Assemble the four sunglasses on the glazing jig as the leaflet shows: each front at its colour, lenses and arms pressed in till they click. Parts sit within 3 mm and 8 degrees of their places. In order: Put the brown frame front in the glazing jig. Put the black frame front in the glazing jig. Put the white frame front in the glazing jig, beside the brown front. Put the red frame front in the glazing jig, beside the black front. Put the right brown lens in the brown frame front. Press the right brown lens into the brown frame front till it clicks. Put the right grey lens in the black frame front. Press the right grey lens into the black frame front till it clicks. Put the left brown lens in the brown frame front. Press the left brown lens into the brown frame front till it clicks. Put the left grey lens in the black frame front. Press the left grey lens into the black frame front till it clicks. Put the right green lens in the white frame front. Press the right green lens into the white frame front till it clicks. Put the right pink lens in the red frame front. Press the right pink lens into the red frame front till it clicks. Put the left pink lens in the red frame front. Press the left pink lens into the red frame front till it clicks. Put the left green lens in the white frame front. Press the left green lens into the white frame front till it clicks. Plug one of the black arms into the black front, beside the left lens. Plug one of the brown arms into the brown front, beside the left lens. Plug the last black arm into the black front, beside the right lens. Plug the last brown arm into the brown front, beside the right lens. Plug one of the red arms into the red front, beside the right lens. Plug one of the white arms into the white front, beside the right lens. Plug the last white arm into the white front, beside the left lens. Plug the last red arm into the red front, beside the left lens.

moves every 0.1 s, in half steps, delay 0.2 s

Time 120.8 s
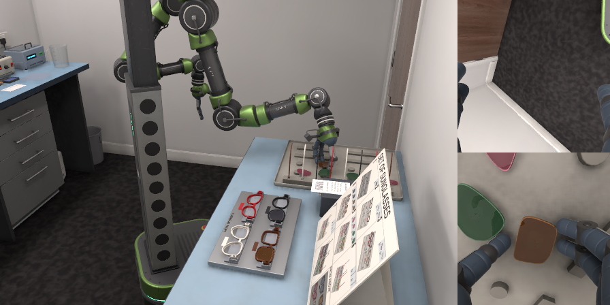C525 R584675595500600500466500594045t500468646i512531647m488530647e496639629 L478676745553585500416553493126t500575645i512426647m488426647e379620724

Ri500495500m500495500
Rt500505500i500495500m500495500
Rt500505500i500495500m500495500
Rt500501500i500499500m500499500
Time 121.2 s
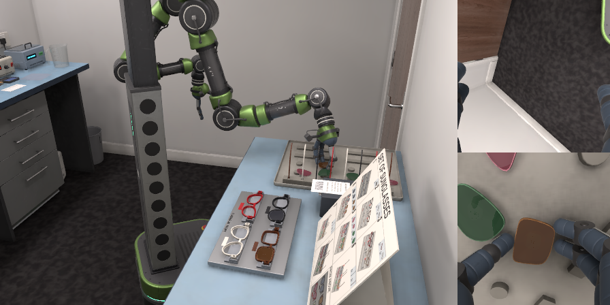C525 R584675595500600500466500594038t500472646i512527647m488526647e496639629 L478677745553585500416553493126t500575645i512426647m488426647e379620724

Rt500504499i500497499m500498499
R499498502
R499494502t500505499i500495499m500497499
R499488502t500505499
R497474500
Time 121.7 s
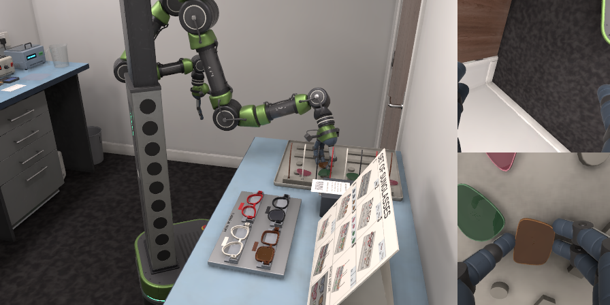C525 R584675595500600500466500594035t500473646i512527647m488525646e496639629 L478677745553585500416553493126t500575645i512426647m488426647e379620724

R497466500
R497470500
hold
Rm500496500
